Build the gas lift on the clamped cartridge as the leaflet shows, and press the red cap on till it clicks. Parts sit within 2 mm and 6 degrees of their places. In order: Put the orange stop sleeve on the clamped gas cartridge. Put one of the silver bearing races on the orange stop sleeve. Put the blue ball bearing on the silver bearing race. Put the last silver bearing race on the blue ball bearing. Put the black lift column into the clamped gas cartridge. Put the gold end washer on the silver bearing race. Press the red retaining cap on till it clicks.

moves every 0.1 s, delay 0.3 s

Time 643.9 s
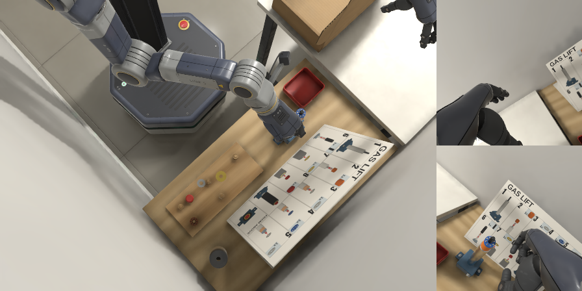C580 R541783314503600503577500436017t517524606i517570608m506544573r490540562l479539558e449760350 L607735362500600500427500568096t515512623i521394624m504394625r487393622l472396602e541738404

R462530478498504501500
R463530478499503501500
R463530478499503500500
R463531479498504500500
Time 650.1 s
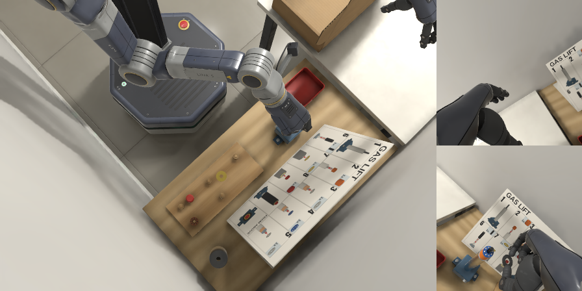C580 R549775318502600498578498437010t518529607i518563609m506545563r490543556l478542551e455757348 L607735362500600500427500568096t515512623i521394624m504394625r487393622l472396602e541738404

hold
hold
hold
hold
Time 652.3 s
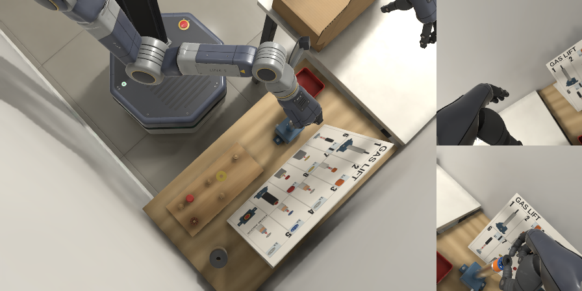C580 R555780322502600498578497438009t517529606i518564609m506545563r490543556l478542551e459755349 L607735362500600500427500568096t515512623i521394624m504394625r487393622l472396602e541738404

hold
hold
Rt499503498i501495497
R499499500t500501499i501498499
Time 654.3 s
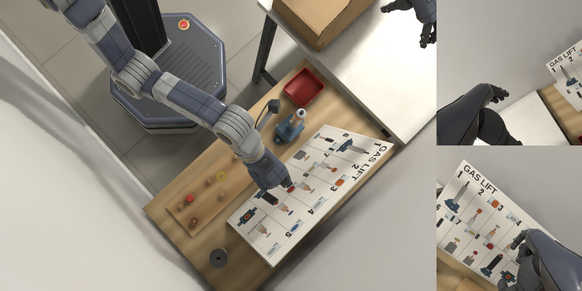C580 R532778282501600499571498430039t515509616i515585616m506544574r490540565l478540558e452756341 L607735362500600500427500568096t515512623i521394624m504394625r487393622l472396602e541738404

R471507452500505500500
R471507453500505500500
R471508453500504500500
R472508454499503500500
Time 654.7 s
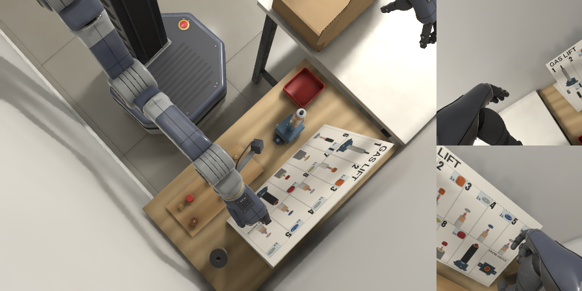C580 R520781261500600499566499425039t515509616i515585616m506544574r490540566l479539559e450754335 L606735362500600500427500568096t515512623i521394624m504394625r487393622l472396602e541738404

R475508458499503500500
R478506465
R484504476500501500500
R491502486499501500500
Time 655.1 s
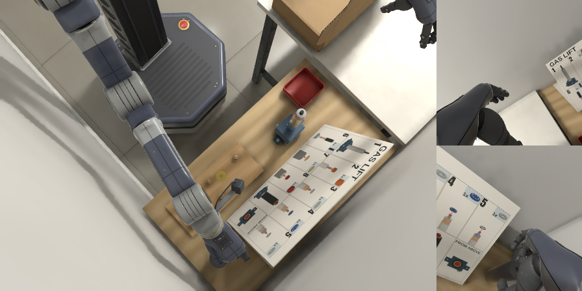C580 R508785240500600500562500421039t515509616i515585616m506544574r490540566l479539560e449749326 L606735362500600500427500568096t515512623i521394624m504394625r487393622l472396602e541738404

R496500494499501500500
hold
hold
hold
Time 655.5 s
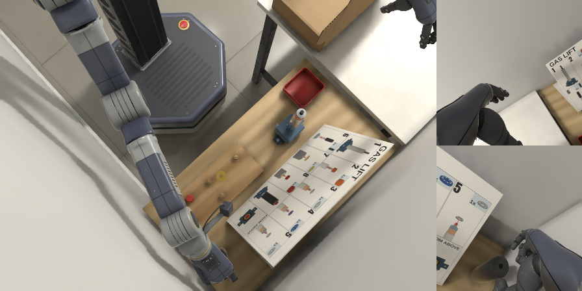C580 R502787230500600500561500420039t515509616i515585616m506544574r490540566l479539560e449744319 L606735362500600500427500568096t515512623i521394624m504394625r487393622l472396602e541738404

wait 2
R501499502
hold
R500499502
hold
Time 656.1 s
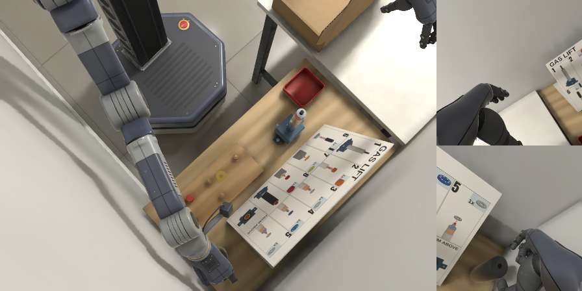C580 R502787230500600500560500420039t515509616i515585616m506544574r490540566l479539560e449744319 L606735362500600500427500568096t515512623i521394624m504394625r487393622l472396602e541738404

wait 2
Rt501498502i500503503m500500505r500500501
Rt502492506i502510507m499503521r500499514l500499504
Rt501485507i504513508m498523542r498511539l500501526
Rt499482505i505514505m498555544r495541553l497524546
Rt498488502i504508502m499553529r496565540l492559540
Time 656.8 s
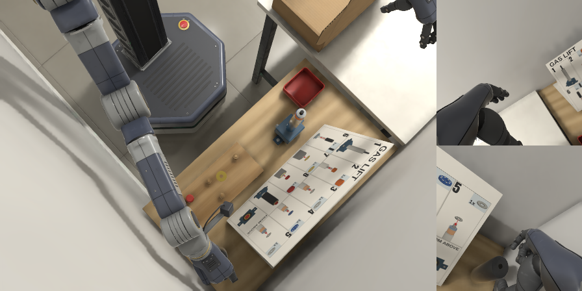C580 R502787230500600500560500420040t515509616i515585617m506544575r490540566l479539560e449744319 L606735362500600500427500568096t515512623i521394624m504394625r487393622l472396602e541738404

Rt501494501m500539510r499550518l490563517
Rt500497499i501503499m500518500l496542496
Rr501512498l501512495
Rl502505497
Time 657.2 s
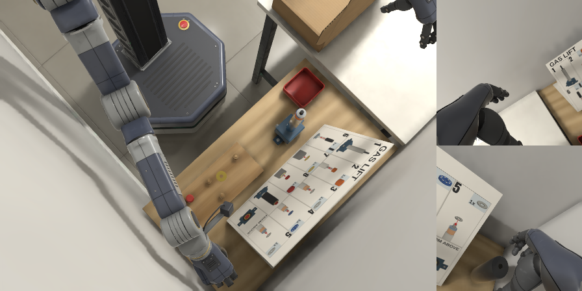C580 R502787230500600500560500420090t515490623i520603625m504589625r486575621l476561607e449744319 L606735362500600500427500568096t515512623i521394624m504394625r487393622l472396602e541738404

Rm500501500
Rt500504501i500498501m500498500r500500499l500502499
R499500501t500517502i500485501m500489500r500490500l500494503
R499502501t500518501i500483501m500487500r500488500l500492504
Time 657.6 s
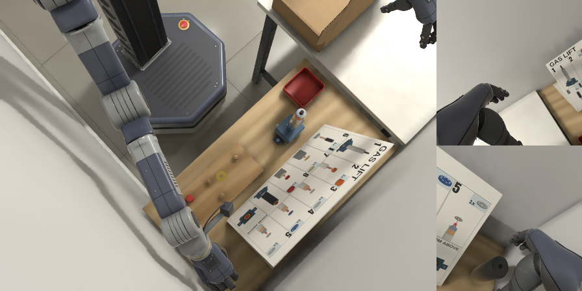C580 R502787230500600500560500420096t515488623i521605624m504606625r487605622l472602604e449744319 L606735362500600500427500568096t515512623i521394624m504394625r487393622l472396602e541738404

R499505502t500515501m500487500r500488500l500493504
R499509502t500506500i500495500m500487500r500488500l500495503
R500512502t500506500i500494500m500489500r500489500l500493503
R500513501t500505500i500497500m500501500l500490503
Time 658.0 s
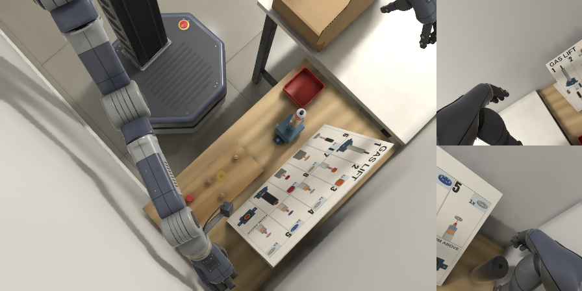C580 R502787230500600500560500420079t515501624i521592625m504597625r487598622l472599605e449744319 L606735362500600500427500568096t515512623i521394624m504394625r487393622l472396602e541738404

R499512501t500501500m500501500r500499500l500493502
R499511502t500501500i500499500m500499500r500498500l500495500
R499509502t500505500i500496500m500494500
R499507502t500501500i500498500m500496500
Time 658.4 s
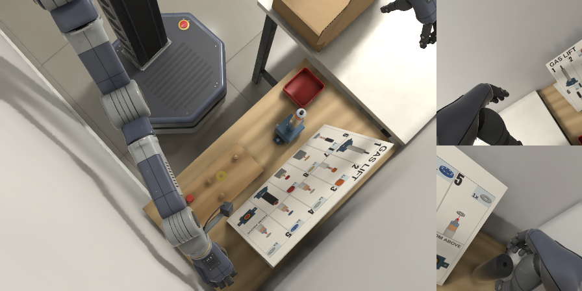C580 R502793231500600500560500420060t515509624i521585625m504585625r487585622l472590609e449744319 L606735362500600500427500568096t515512623i521394624m504394625r487393622l472396602e541738404

R499504501
R499503501
hold
hold
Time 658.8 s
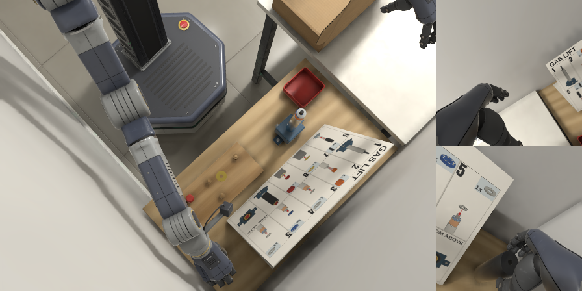C580 R502797231500600500560500420055t515513624i521582625m504583625r487583622l472585609e449745320 L606735362500600500427500568096t515512623i521394624m504394625r487393622l472396602e541738404

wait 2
Rt500505500i500495500m500495500r500495500l500494500
hold
Ri500495500m500495500r500495500l500494500
Rt500504500i500495500m500495500r500495500l500494500
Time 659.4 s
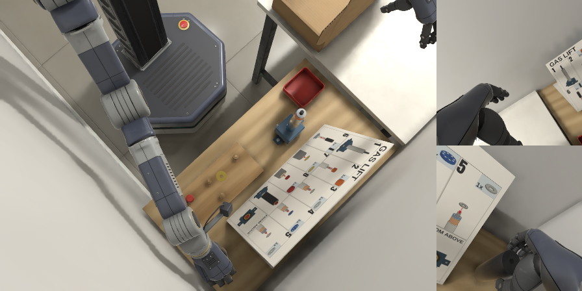C580 R502798231500600500560500420057t515511624i521583625m504583625r487583622l472585609e449745319 L606735362500600500427500568096t515512623i521394624m504394625r487393622l472396602e541738404

Rt500504500i500495500m500495500r500495500l500494500
Rt500504500i500501500m500495500r500495500l500494500
Rt500502500i500499500m500499500r500496500l500498500
Rt501516497i500493499m500497499
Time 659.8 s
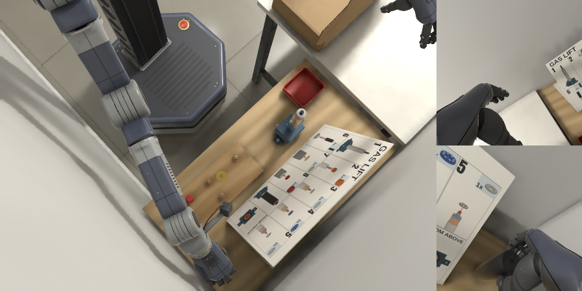C580 R502798231500600500560500420046t515516624i521577625m504577625r487577622l472578609e449745319 L606735362500600500427500568096t515512623i521394624m504394625r487393622l472396602e541738404

Rt502528493i500485498m500493498
Rt503533490i500482496m500490497
hold
R500499501t503532490i499480495m501487496r500497500l501498500
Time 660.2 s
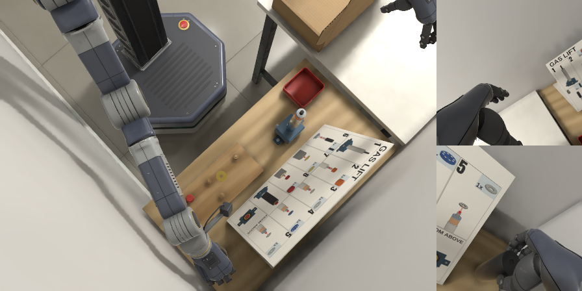C580 R502798231500600500560500420042t515519624i521576625m504576625r487572622l472573609e449745319 L606735362500600500427500568096t515512623i521394624m504394625r487393622l472396602e541738404

hold
hold
R500495501
R500489501
R500478502500500500500
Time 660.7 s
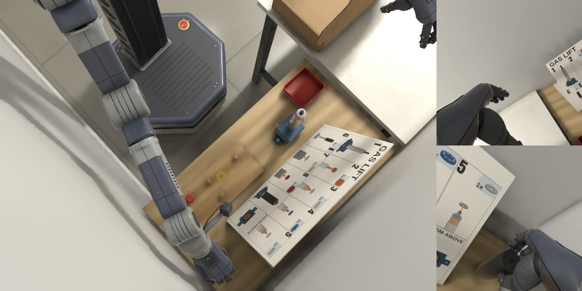C580 R502798231500600500560500420040t515521624i522575625m504576625r487569622l473571609e449745320 L606735362500600500427500568096t515512623i521394624m504394625r487393622l472396602e541738404

R500468504
R501458510500499500500
R503452518500498500500
R507452527500497500500
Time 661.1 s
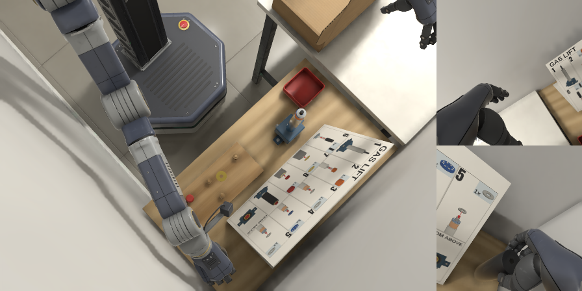C580 R502793231500600500560500420040t515521624i522575625m504576625r487568622l473571609e449745320 L606735362500600500427500568096t515512623i521394624m504394625r487393622l472396602e541738404

R509455533500497500500
R511459538500497500500
R514463542501497500500
R516467544501496500500e505502506
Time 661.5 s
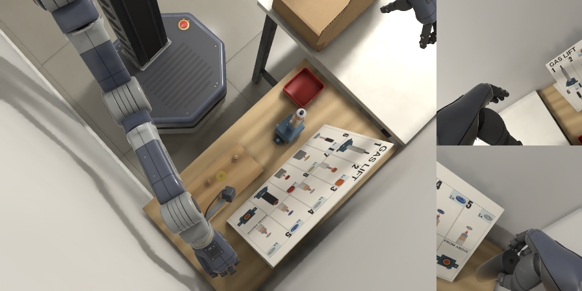C580 R504776238500600500562500422040t515521624i522575625m504576625r487568622l473571609e449746322 L606735362500600500427500568096t515512623i521394624m504394625r487393622l472396602e541738404

R518470546501496500500e505501506
R519472547501496500500
R521473547500496500500
R523476547500495501500
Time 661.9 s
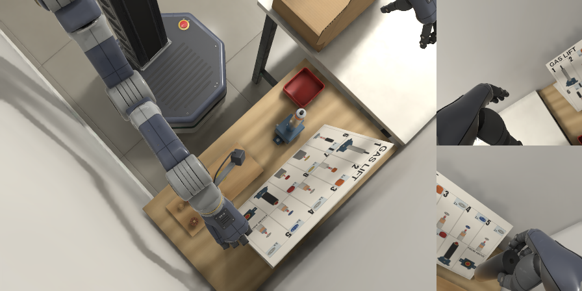C580 R511759257500600500566500425040t515521624i522575625m504576625r487568622l473571609e451749326 L606735362500600500427500568096t515512623i521394624m504394625r487393622l472396602e541738404

R524478547501495501500
R525479546501496500500
R527479545500496500500
R528481545500496500500
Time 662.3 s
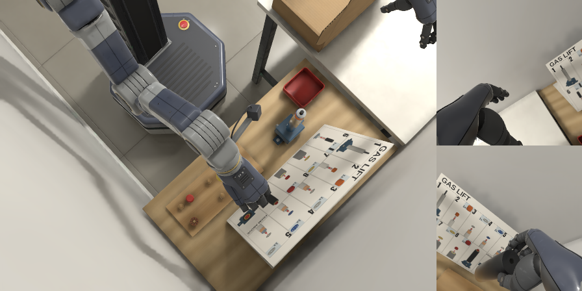C580 R520748277500600500571500430040t515521624i522575625m504576625r487568622l473571609e455749329 L606735362500600500427500568096t515512623i521394624m504394625r487393622l472396602e541738404

R529482545500496500500
R530484542500497500500
R530486539500497500500
R528488535
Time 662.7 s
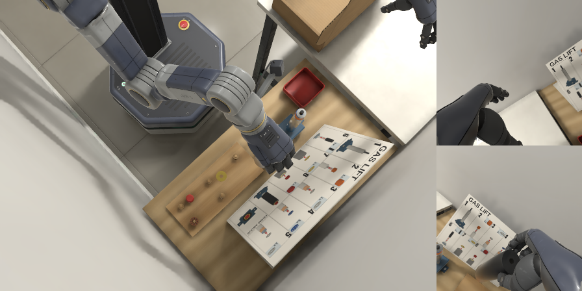C580 R532741297500600500575500434040t515521624i522575625m504576625r487568622l473571609e462746332 L607735362500600500427500568096t515512623i521394624m504394625r487393622l472396602e541738404

R526490530500498499500
R523493525
R519495521500499500500
R515497516500499500500
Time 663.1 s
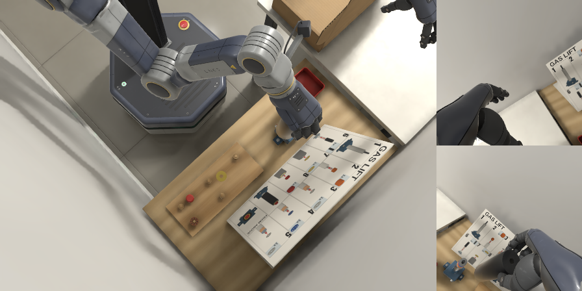C580 R546736313499600500577500437040t515521624i522575625m504576625r487568622l473571609e472741336 L607735362500600500427500568096t515512623i521394624m504394625r487393622l472396602e541738404

R512499512
R507501507
R503501504
R500500501
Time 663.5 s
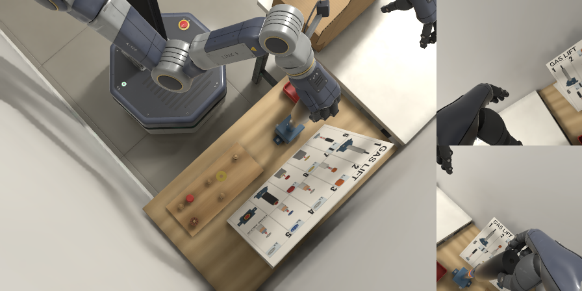C580 R554735321499600500578500438040t515521624i522575625m504576625r487568622l473571609e477737339 L607735362500600500427500568096t515512623i521394624m504394625r487393622l472396602e541738404

hold
hold
hold
hold
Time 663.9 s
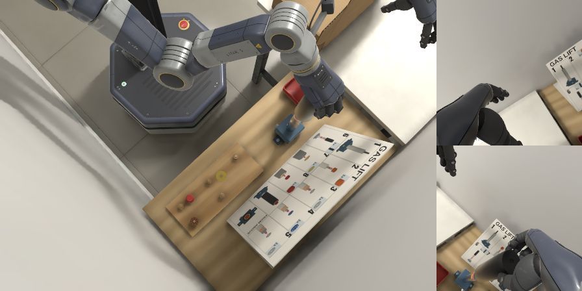C580 R556736322499600500578500438040t515521624i522575625m504576625r487568622l473571609e478737340 L607735362500600500427500568096t515512623i521394624m504394625r487393622l472396602e541738404

R497498500
hold
R497498500
hold
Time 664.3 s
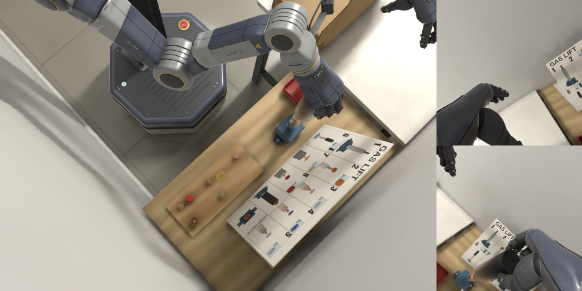C580 R556736322500600500578500438040t515521624i522575625m504576625r487568622l473571609e478737340 L607735362500600500427500568096t515512623i521394624m504394625r487393622l472396602e541738404

R498498500
hold
R499499501
R499500502
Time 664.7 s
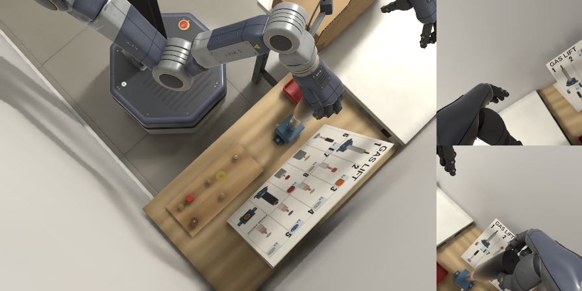C580 R556736322500600500578500438040t515521624i522575625m504576625r487568622l473571609e478738340 L607735362500600500427500568096t515512623i521394624m504394625r487393622l472396602e541738404

R498502503
R498504503
R498506503
R498507503
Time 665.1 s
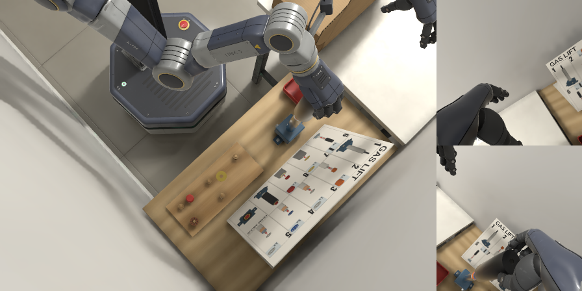C580 R556736322500600500578500438040t515521624i522575625m504576625r487568622l473571609e478738340 L607735362500600500427500568096t515512623i521394624m504394625r487393622l472396602e541738404

R498507503
R498507502
R499506501
R499505500
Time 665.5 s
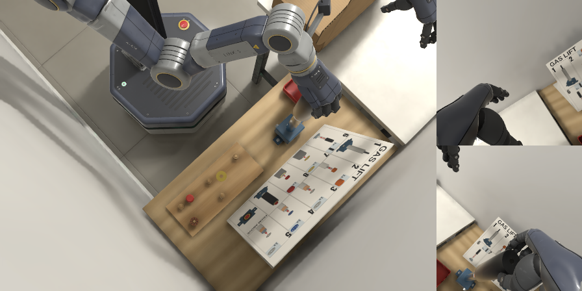C580 R556739323500600500578500438040t515521624i522575625m504576625r487568622l473571609e476740341 L607735362500600500427500568096t515512623i521394624m504394625r487393622l472396602e541738404

R498504500
R498503500
hold
hold
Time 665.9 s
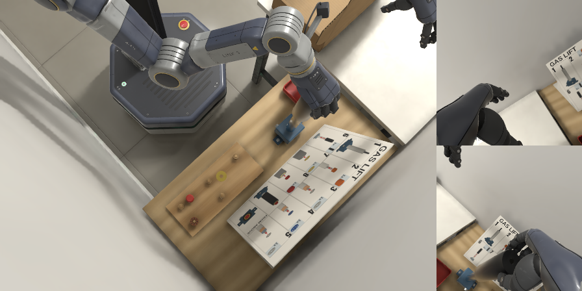C580 R556743324500600500579500438040t515521624i522575625m504576625r487568622l473571609e475741342 L607735362500600500427500568096t515512623i521394624m504394625r487393622l472396602e541738404

hold
R498502500
R498505500
R498509500
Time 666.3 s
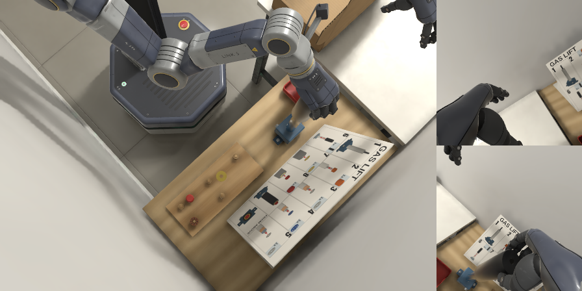C580 R556744324500600500578500438040t515521624i522575625m504576625r487568622l473571609e474742342 L607735362500600500427500568096t515512623i521394624m504394625r487393622l472396602e541738404

R498511500
R498514500
R499515500
R498523501
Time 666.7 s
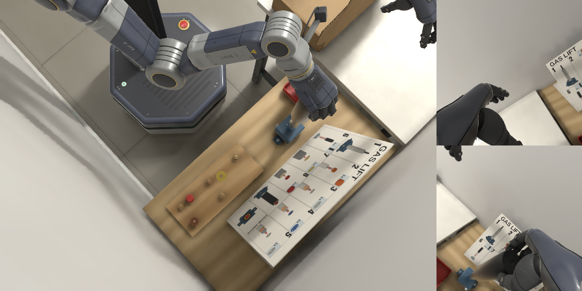C580 R555748324500600500578500438040t515521624i522575625m504576625r487568622l473571609e473744343 L607735362500600500427500568096t515512623i521394624m504394625r487393622l472396602e541738404

R498531500
R498539500
R498541500
R498537501i498479495m501487496
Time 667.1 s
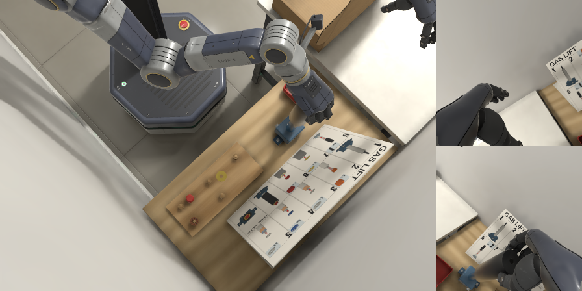C580 R555758324499600500578500438040t515521624i522575625m504576625r487568622l473571609e469747344 L607735362500600500427500568096t515512623i521394624m504394625r487393622l472396602e541738404

R499529501
R499520500
R498514500
R498509500
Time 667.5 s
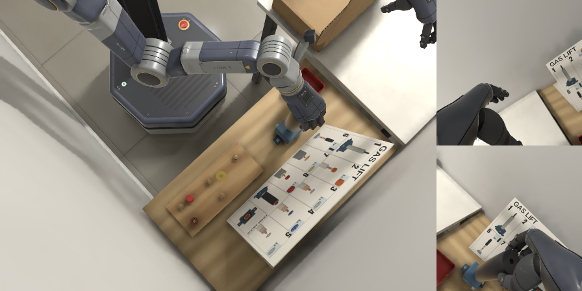C580 R555773324499600500578500438040t515521624i521575625m504576625r487568622l473571609e462753347 L607735362500600500427500568096t515512623i521394624m504394625r487393622l472396602e541738404

R499506501
R499505500
R499503500
R498501500
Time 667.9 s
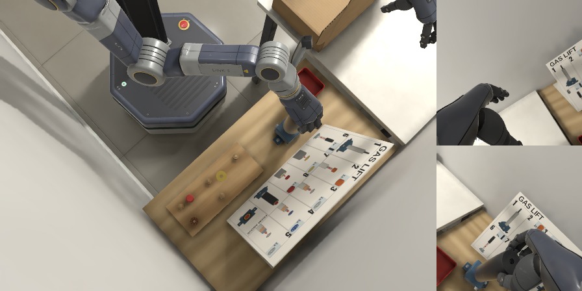C580 R555781324500600500578500438040t516520624i520575625m504575625r487568622l473571609e460754348 L607735362500600500427500568096t515512623i521394624m504394625r487393622l472396602e541738404

hold
hold
R499498500
hold
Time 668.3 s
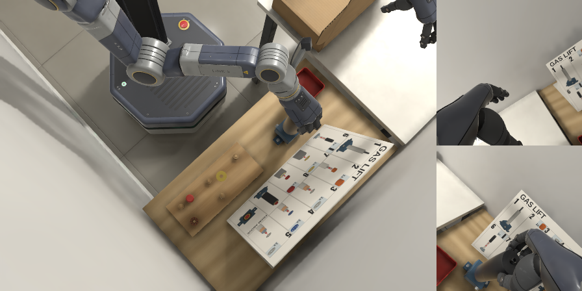C580 R555783324500600500578500438040t516520624i520575625m504575625r487568622l473571609e459755348 L607735362500600500427500568096t515512623i521394624m504394625r487393622l472396602e541738404

hold
Rt501528492i499483496m501489497
Rt500512498i500493499m501495499
Rt500499500i500501500m500501500
R498496501t500498500i500502500m500502500r500502500l500502500
R498494501t500497500i500503500m500503500r500504500l500504500
R499493500t500497500i500504500m500504500r500505500l500505500
R499488500t500489500i500510500m500510500r500512500l500514500
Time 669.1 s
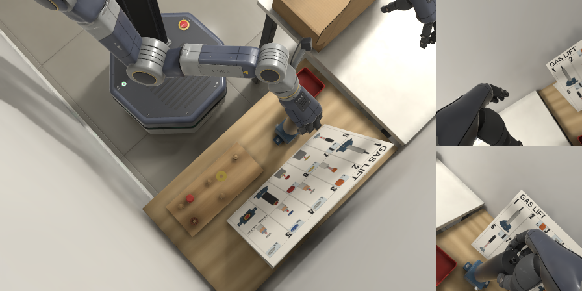C580 R555783323500600500578500438043t516518624i521577625m504577626r487568622l473571609e459755348 L607735362500600500427500568096t515512623i521394624m504394625r487393622l472396602e541738404

R498481500t500487500i500512500m500512500r500514501l500517500
R499473501i500507500m500508500r500514500
R499470501r500509500
R498476500t500499500r500505499
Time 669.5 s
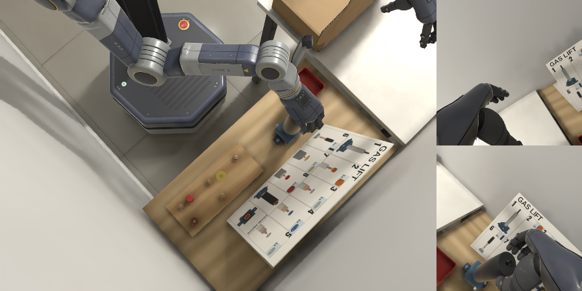C580 R555779323500600500578500438057t516512625i521584625m504584626r487578622l473582609e460754348 L607735362500600500427500568096t515512623i521394624m504394625r487393622l472396602e541738404

R498485500
R499493500
hold
hold
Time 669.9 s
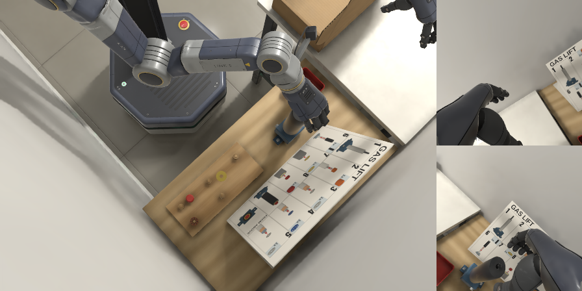C580 R555768323500600500578500438070t515504624i521589625m504590626r487589622l473591608e464752346 L607735362500600500427500568096t515512623i521394624m504394625r487393622l472396602e541738404

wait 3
Rt500498500i500503500m500494499r500499500
Rt500493500i498508500m500477490r500484496l501492502
Rt500488500i496511500m501459469r502458479l504469499
Rt500486499i495512499m502462455r502455459l507449479
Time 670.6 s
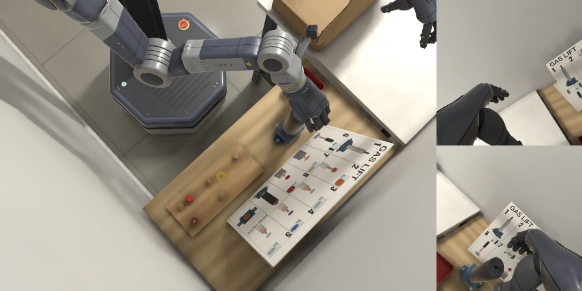C580 R555767323500600500578500438070t515504625i521589625m504590626r487590621l473591608e465751346 L607735362500600500427500568096t515512623i521394624m504394625r487393622l472396602e541738404

Rt500490498i496509498m502479461r502468454l505457456
Rm501494478r501489468l502480454
Rr501498487l500498474
Rl500502490
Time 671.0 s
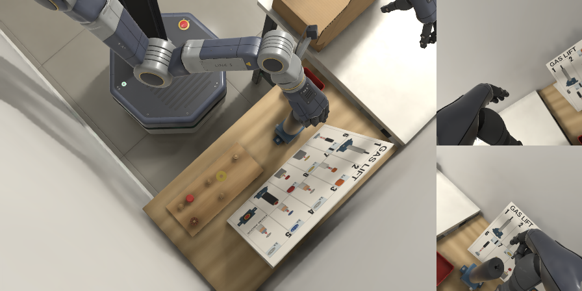C580 R555767323500600500578500438068t515491624i517603625m505546588r489544591l478548599e465751346 L607735362500600500427500568096t515512623i521394624m504394625r487393622l472396602e541738404

Rr500500498
Rr500500498
Rr500500498
Rr500500498
hold
